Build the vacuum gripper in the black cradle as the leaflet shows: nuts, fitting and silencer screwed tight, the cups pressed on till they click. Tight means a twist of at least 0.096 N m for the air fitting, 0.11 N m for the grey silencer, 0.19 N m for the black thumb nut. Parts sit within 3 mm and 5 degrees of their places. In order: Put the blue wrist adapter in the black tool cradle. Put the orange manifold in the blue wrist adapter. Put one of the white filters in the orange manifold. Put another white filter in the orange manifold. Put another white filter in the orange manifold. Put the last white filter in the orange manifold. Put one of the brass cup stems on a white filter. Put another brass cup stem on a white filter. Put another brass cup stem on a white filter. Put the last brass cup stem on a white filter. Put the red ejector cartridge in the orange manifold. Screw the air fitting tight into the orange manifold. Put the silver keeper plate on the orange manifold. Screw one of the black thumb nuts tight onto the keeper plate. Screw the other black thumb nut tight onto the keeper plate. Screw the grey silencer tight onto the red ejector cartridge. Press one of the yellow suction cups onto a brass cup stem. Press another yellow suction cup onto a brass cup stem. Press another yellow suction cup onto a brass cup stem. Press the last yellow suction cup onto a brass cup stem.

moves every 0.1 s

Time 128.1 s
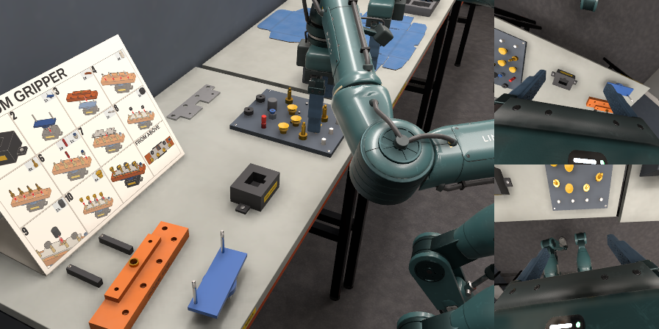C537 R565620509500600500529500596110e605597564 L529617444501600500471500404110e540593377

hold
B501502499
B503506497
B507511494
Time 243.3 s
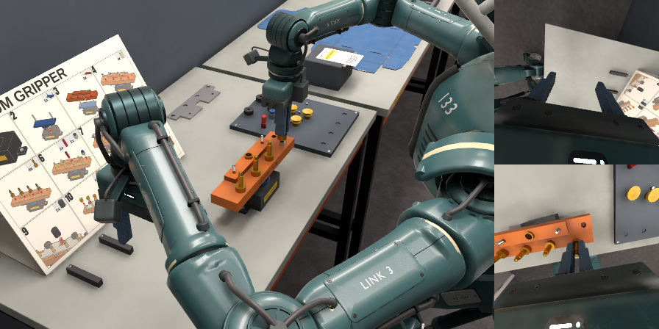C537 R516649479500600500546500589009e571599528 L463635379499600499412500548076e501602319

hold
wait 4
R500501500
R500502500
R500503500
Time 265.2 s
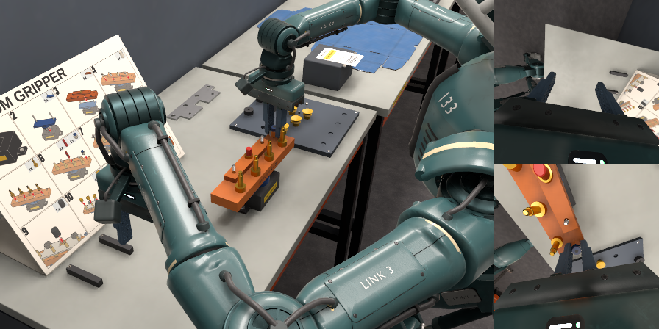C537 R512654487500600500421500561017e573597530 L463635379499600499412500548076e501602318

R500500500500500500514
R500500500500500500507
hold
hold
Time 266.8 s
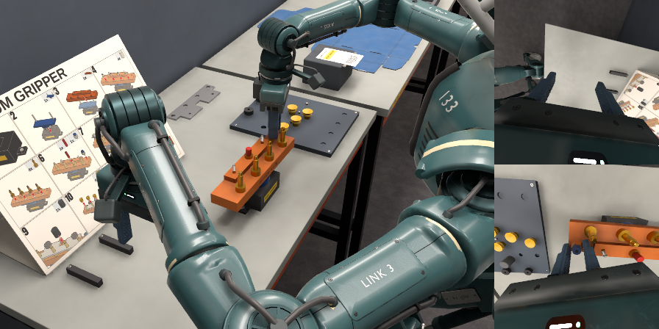C537 R512654487500600500491500400024e573599530 L463635379499600499412500548076e501601318

R500500500500440500500
R500499500500440500500
R500500500500439500500
R500500500500439500500
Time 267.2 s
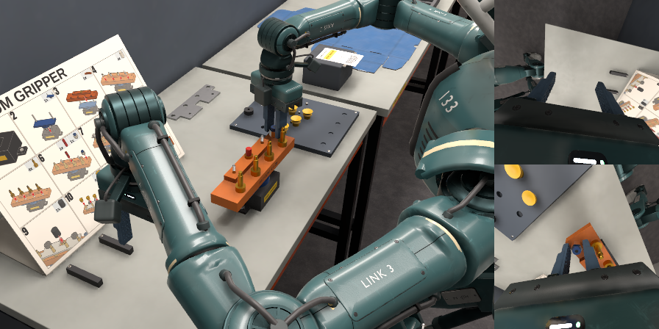C537 R512654487500600500571500429024e573600530 L463635379499600499412500548076e501601318

R500500500500440500500
R500500500500440500500
R500500500500440500500e499498499
R500500500500440500500
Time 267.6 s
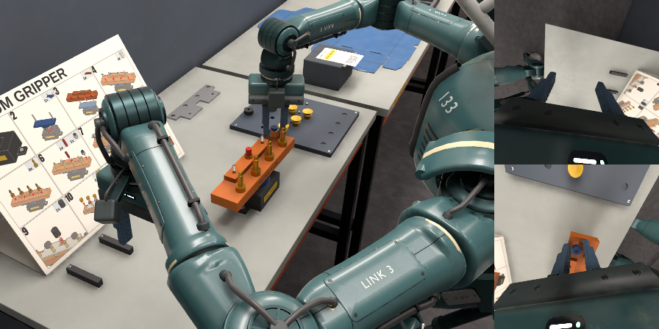C537 R512654487500600500600500508024e573601530 L463635379499600499412500548076e501602318

R500500500500439500500
R500500500500439500500
R500500500500440499500
R500500500500440499500
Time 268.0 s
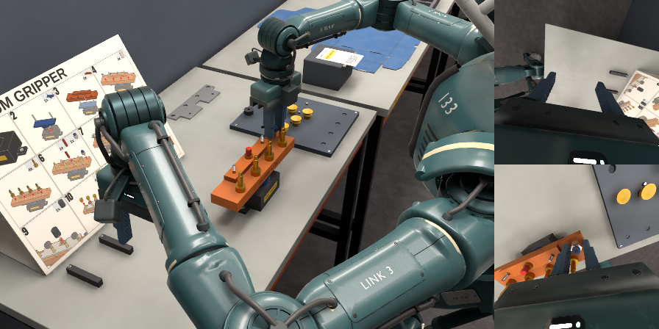C537 R512654487500600500558500581024e573601530 L463635379499600499412500548076e501602318

R500500499500441500491
R500500500500459500500
R500500500500482500500
hold
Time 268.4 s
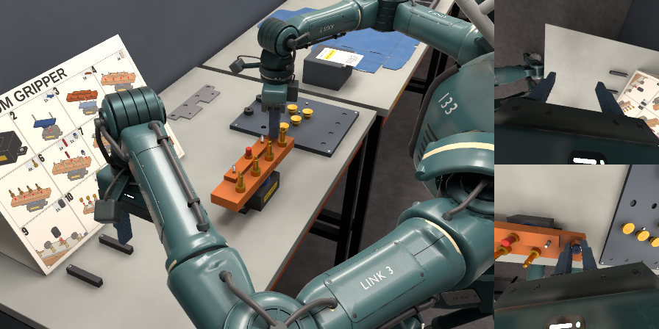C537 R512654487500600500514500599018e573602530 L463635379499600499412500548076e501602318

R500500500500502500496
R500500500500520500500
R500500500500543500500e500497500
R500500500500557500500
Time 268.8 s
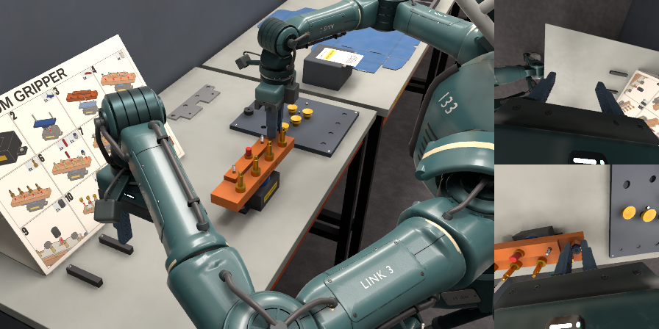C537 R512654487500600500551500586018e573602530 L463635379499600499412500548076e501602318

R500500500500560500500
R500500500500560500500
R500500500500560500500e499496499
R500500501500561500500
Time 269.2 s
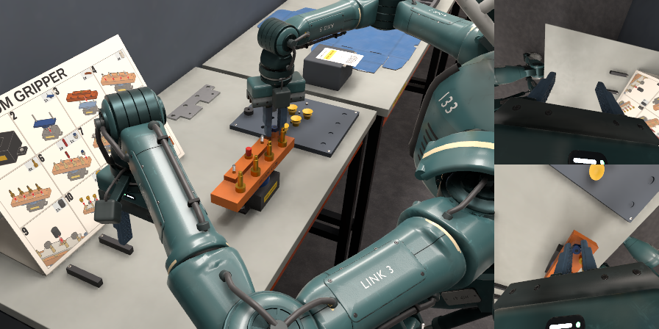C537 R512654487500600500599500516018e573601530 L463635379499600499412500548076e501602318

R500500501500561500500
R500499501500561500500
R500499500500560500500
R500499500500560500500
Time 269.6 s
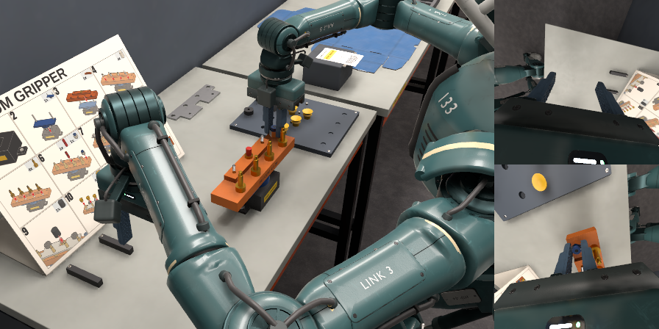C537 R512654487500600500576500435018e573600530 L463635379499600499412500548076e501602318

R500500500500561500500
R500500500500561500500e500497500
R500499500500560500500
R500499500500560500500
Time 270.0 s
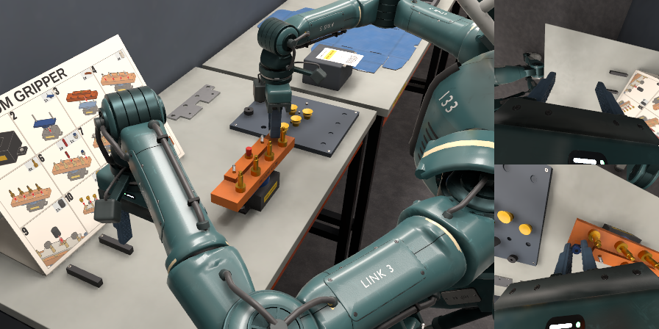C537 R512654487500600500499500400018e573600530 L463635379499600499412500548076e501601318

R500499500500561500500
R500499499500561500500e499496499
R500499499500560500500
R500499500500560500500
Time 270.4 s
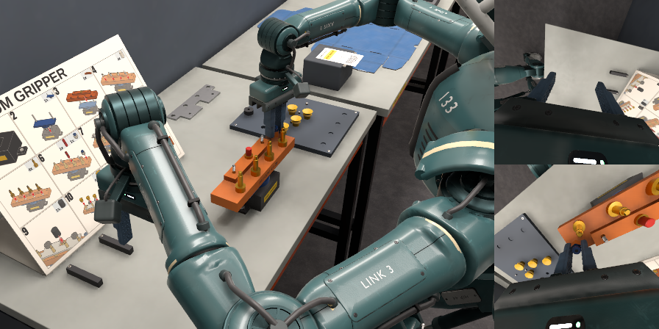C537 R512654487500600500422500437018e573599530 L463635379499600499412500548076e501602318

R500500500500561500500
R500500500500561500500
R500500500500561500500
R500499500500560500500e501494500
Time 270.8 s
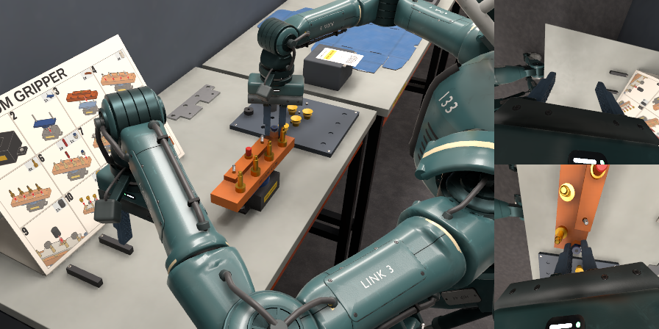C537 R512654487500600500402500519018e573599530 L463635379499600499412500548076e501602318

R500499500500559500500
R500499500500541500500
R500499500500518500500
hold
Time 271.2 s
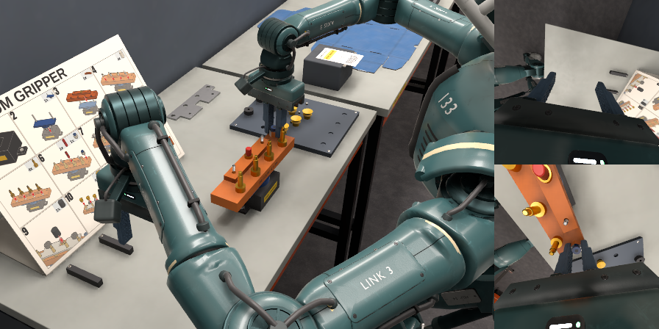C537 R512654487500600500422500562018e573597529 L463635379499600499412500548076e501602318

hold
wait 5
R500499500500500500515
R500499500500500500507
hold
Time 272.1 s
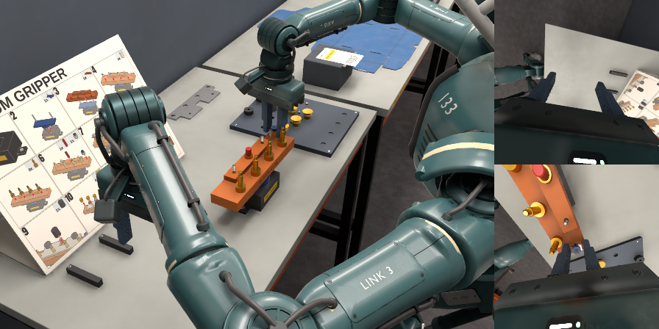C537 R512654487500600500422500562028e573597529 L463635379499600499412500548076e501602318

hold
R500500500500491500500
R500500500500469500500
R501500500500449500500
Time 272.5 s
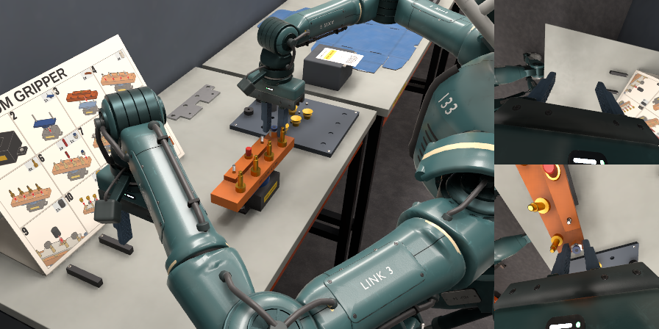C537 R512654487500600500411500546025e573597529 L463635379499600499412500548076e501602318

R501500500500441500500
R500500500500440500500
R499500500500439500500
R500500500500439500500
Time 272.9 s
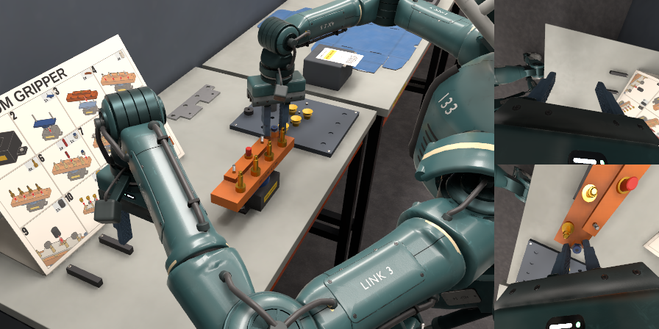C537 R512654487500600500407500463025e573599530 L463635379499600499412500548076e501602318

R500500500500440500500
R500500500500440500500e500499500
R500500500500440500500
R500500500500439500500
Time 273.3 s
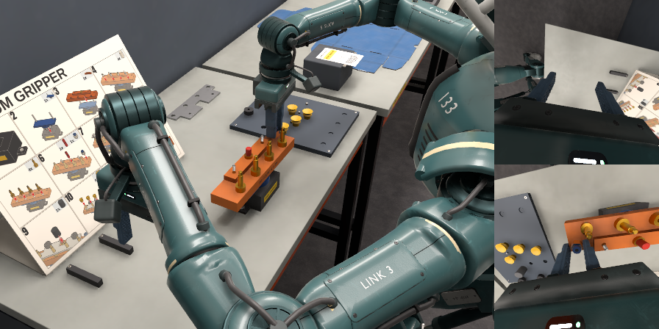C537 R512654487500600500468500405025e573599530 L463635379499600499412500548076e501602318

R500501500500439500500
R500500500500440500500
R500500500500440500500
R500500500500439500500
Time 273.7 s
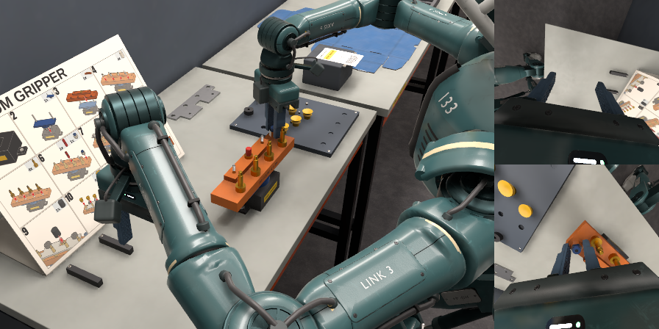C537 R512654487500600500553500415025e573600530 L463635379499600499412500548076e501602318

R500500500500439500500
R500500500500440500500e500499500
R500500500500440500500
R500500500500440500500
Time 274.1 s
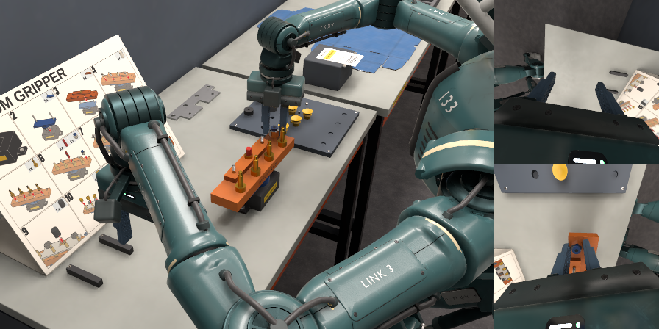C537 R512654487500600500599500486025e573600530 L463635379499600499412500548076e501601318

R500500500500440500500
R500500500500440500500
R500500500500439500500
R500500500500439500500
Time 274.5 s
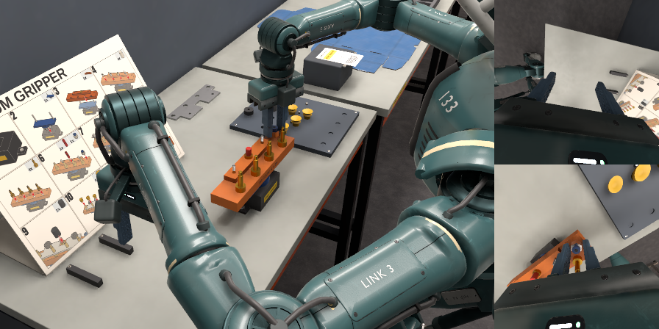C537 R512654487500600500575500567025e573601530 L463635379499600499412500548076e501602318

R500500500500440500500
R500500500500449500490
R500500500500471500500
hold
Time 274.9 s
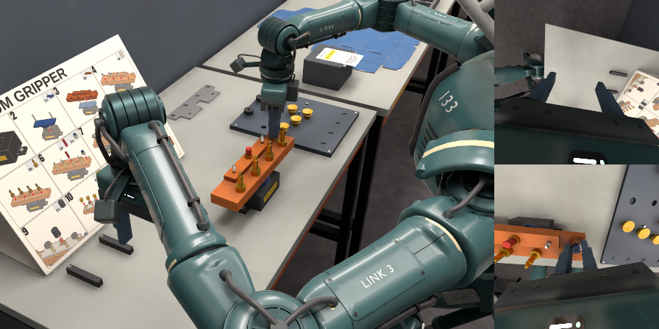C537 R512654487500600500516500599018e573602530 L463635379499600499412500548076e501602318

R500500500500499500500
R500500500500509500500e499496499
R500500500500531500496
R500500500500551500500
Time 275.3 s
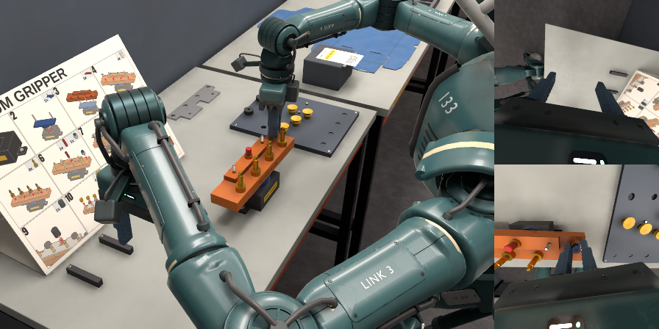C537 R512654487500600500533500594018e573601530 L463635379499600499412500548076e501602318

R500500500500559500500
R500500500500560500500
R500500500500560500500
R500500500500561500500e499496499
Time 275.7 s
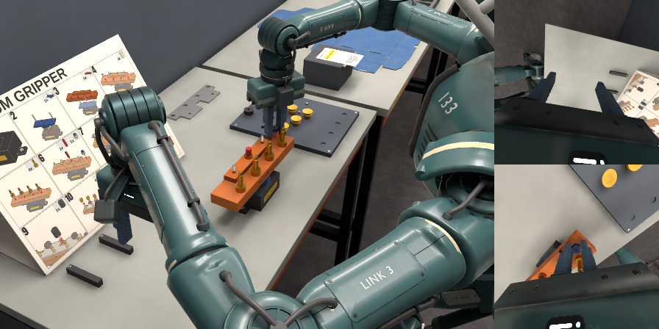C537 R512654487499600500593500537018e573601530 L463635379499600499412500548076e501602318

R500500500500561500500
R500500500500560500500
R500500500500560500500
R500500500500560500500
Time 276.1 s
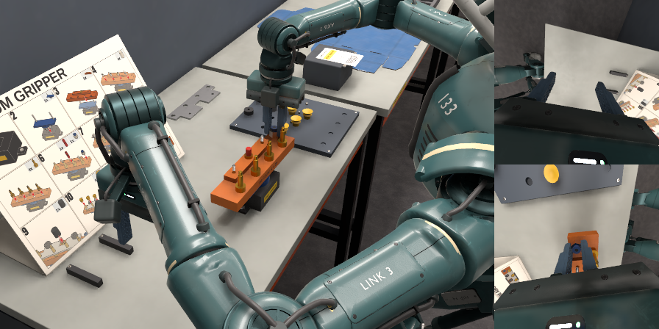C537 R512654487500600500588500452018e573600530 L463635379499600499412500548076e501602319

R500500500500561500500
R501500500500561500500
R501500500500560500500e500497500
R500500500500560500500
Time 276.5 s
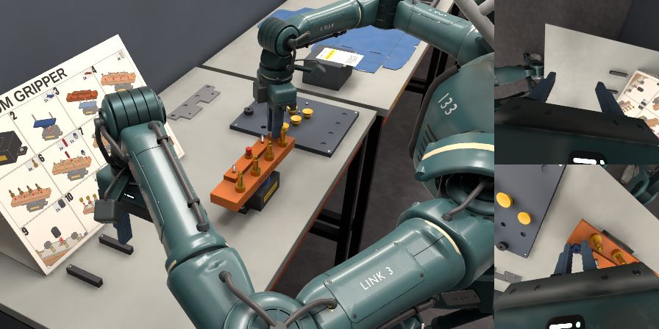C537 R512654487500600500520500402018e573600530 L463635379499600499412500548076e501602318

R500500500500561500500
R500500500500561500500
R500500500500560500500e502496501
R500499500500560500500
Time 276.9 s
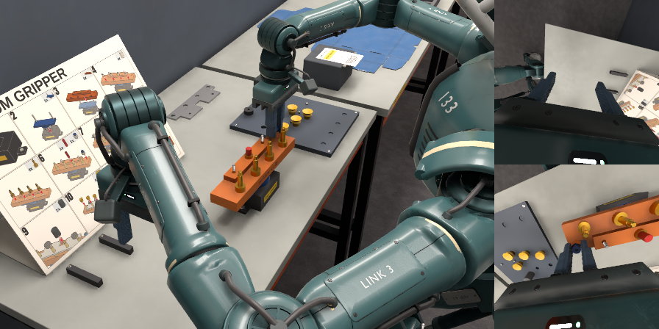C537 R512654487500600500438500422018e573599530 L463635379499600499412500548076e501602318

R500499500500560500500
R500499500500561500500
R500500500500561500500
R500500500500560500500
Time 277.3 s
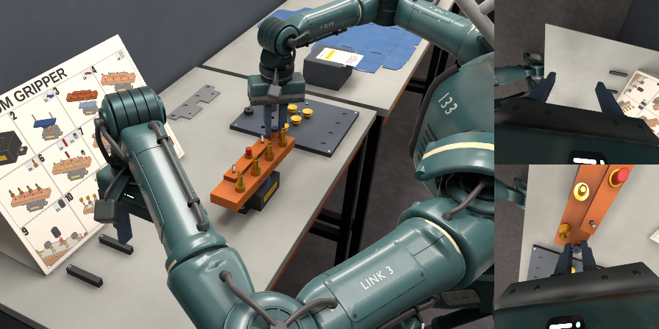C537 R512654487500600500400500498018e573598530 L463635379499600499412500548076e501602318

R499499500500560500500
R499499500500551500500e499495499
R500499500500529500500
R500499500500510500500
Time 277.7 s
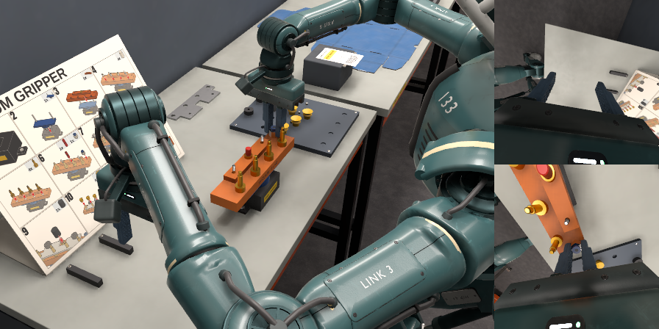C537 R512654487500600500421500561018e573597529 L463635379499600499412500548076e501602318

R500500500
hold
R500500500500500500515
R500500500500500500507
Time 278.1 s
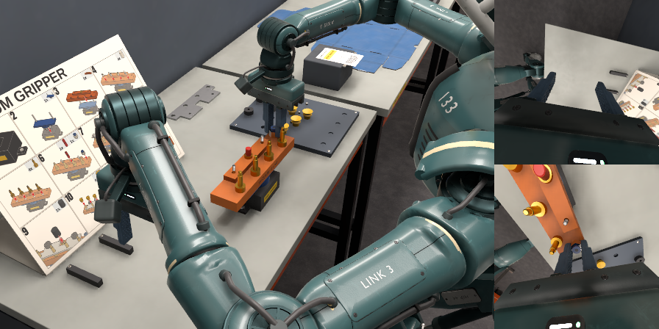C537 R512654487500600500422500562019e573597529 L463635379499600499412500548076e501602318

hold
hold
R501500500500499500500
R501500500500482500500
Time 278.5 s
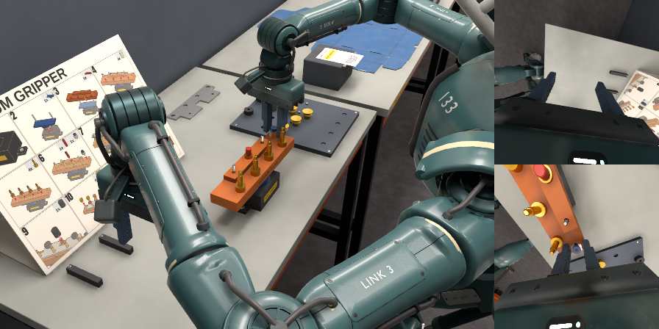C537 R512654487500600500421500562025e573597530 L463635379499600499412500548076e501602318

R500500500500459500500
R500500500500444500500
R500500500500440500500
R500500500500440500500
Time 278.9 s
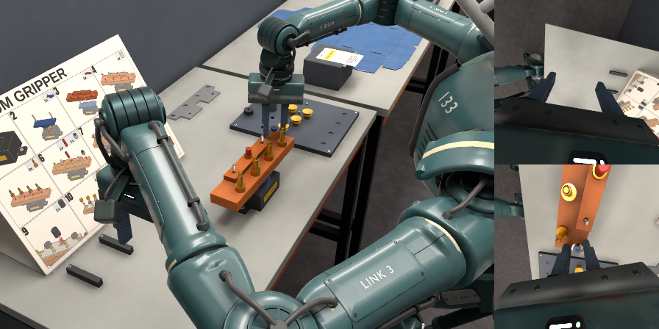C537 R512654487500600500400500496025e573598530 L463635379499600499412500548076e501602318

R500500500500440500500
R500500500500440500500
R500500500500439500500
R500500500500439500500e500500500
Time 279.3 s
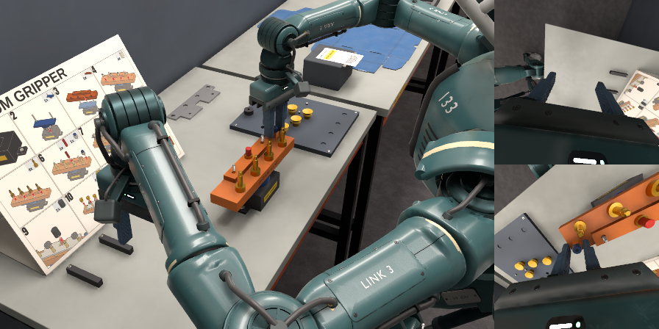C537 R512654487500600500439500421025e573600530 L463635379499600499412500548076e501602318

R500500500500440500500
R500500500500440500500
R500500500500440500500
R499500500499439500500
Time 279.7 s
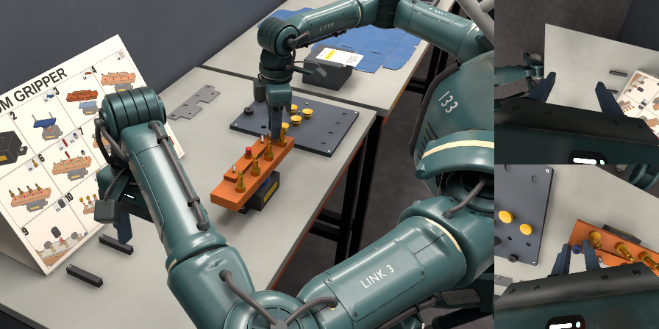C537 R512654487500600500521500402025e573600530 L463635379499600499412500548076e501602318

R500500500499439500500
R500500500500440500500e502498501
R500500500500440500500
R500500499500440500500
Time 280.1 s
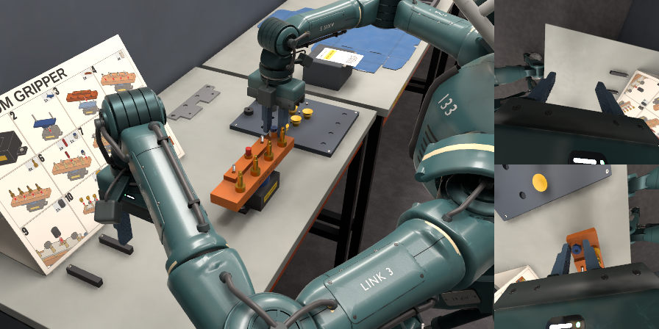C537 R512654487500600500588500453025e573600530 L463635379499600499412500548076e501603319

R500499500500440500500
R500500500500439500500
R500500500500439500500
R500500500500440500500
